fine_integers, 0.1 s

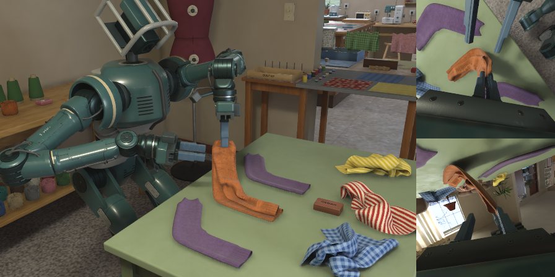R 446 -193 926, 84 52 -14, -52 85 5, 50. L 489 -135 946, 10 -16 -98, -56 81 -19, 4. Base. Camera 1035 -1054 1362, -51 78 -35, 84 54 -2
44586,-19263,92585,-4326,16754,4448,4978,48856,-13531,94558,-9109,29441,-2818,444,0,0,0

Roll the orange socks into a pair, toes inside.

44191,-18328,92304,-4593,15664,4641,4978,49047,-13719,95096,-9139,29335,-3006,31,-10,-13,0
